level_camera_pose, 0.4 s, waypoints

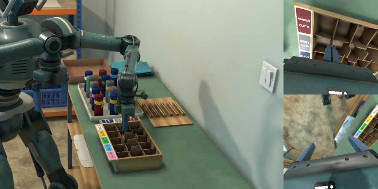R -269 631 1341, 0 100 0, 59 0 81, 110. L -19 854 1601, 0 100 0, 29 0 -96, 2. Base. Camera 921, 2 40 92, 100 -6 0
R433658585500600500559500581110 L495714650500600500529500404002 B500500500

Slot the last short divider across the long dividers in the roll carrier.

L495714650500600500529500404018
